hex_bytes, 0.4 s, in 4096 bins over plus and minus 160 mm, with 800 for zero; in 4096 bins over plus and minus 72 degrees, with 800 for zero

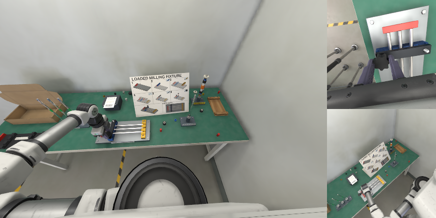R -342 605 310, 0 100 0, -11 0 99, 34. Base. Head -3 50. Camera 695, 0 77 64, 100 0 0

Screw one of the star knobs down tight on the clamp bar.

7FF8047F5802809C85FF8800800800800800
